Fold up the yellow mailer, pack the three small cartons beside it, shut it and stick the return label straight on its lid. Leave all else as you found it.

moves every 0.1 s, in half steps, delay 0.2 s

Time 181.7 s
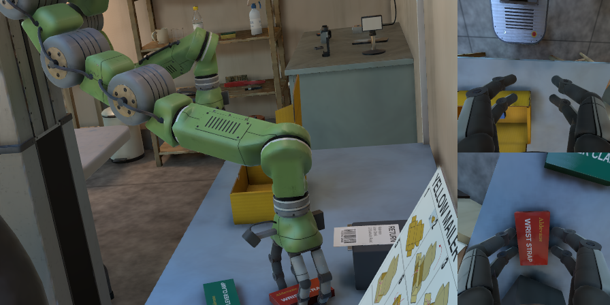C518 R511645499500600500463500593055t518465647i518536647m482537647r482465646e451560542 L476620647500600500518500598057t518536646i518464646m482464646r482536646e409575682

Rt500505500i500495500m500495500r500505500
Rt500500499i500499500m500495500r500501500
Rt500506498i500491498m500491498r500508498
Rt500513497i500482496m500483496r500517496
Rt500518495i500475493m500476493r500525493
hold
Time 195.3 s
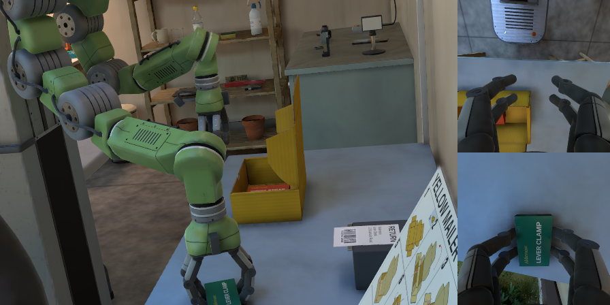C518 R476644504500600501599500513050t518467646i518534646m482533646r482467646e422567558 L476620647500600500518500598057t518536646i518464646m482464646r482536646e410576682

hold
R498494501
hold
hold
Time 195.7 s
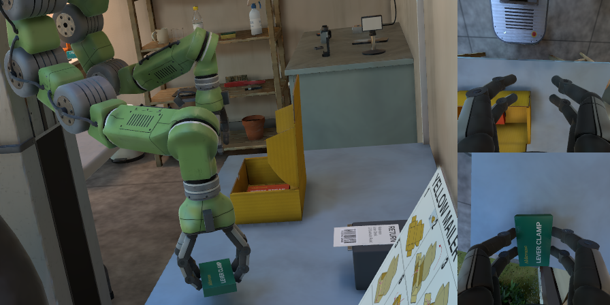C518 R476634505500600500599500513050t518467646i518534646m482533646r482467646e421564558 L476620648500600500518500598057t518536646i518464646m482464646r482536646e410576682

hold
hold
hold
hold
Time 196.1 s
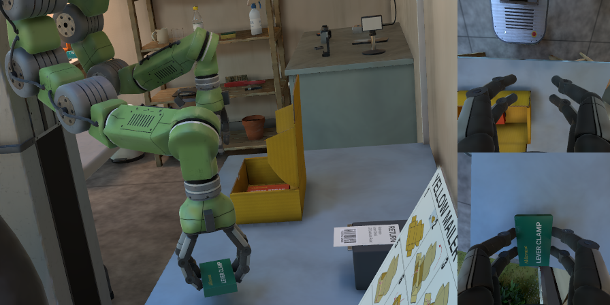C518 R476634504500600500599500513050t518467646i518534646m482533646r482467646e421564558 L476620647500600500518500598057t518536646i518464646m482464646r482536646e410576682

hold
B498500499
hold
hold
hold
